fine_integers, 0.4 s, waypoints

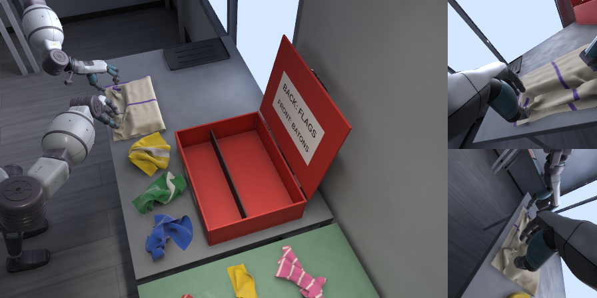R 658 -49 76, 41 2 -91, -1 100 2, 47, tips 21 25 153, 30 92 155, 6 92 155. L 669 175 72, 27 7 -96, -94 -19 -28, 43, tips 21 -26 153, 30 -90 155, 6 -90 154. Base. Camera 737 -1238 1254, 20 59 -78, 95 -32 0
65800,-4943,7553,-47,27199,295,4702,2084,2451,15347,2978,9209,15471,606,9175,15498,66882,17463,7204,-22524,18352,-2497,4350,2105,-2617,15318,3018,-9005,15458,577,-9008,15440,0,0,0

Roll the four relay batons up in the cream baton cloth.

66990,-4980,7566,2013,27893,247,5900,2184,1851,15347,2979,9831,15472,606,9821,15499,68039,17590,7265,-21134,20570,-2127,5886,2105,-1755,15318,3019,-9772,15459,577,-9873,15440,8,1,0
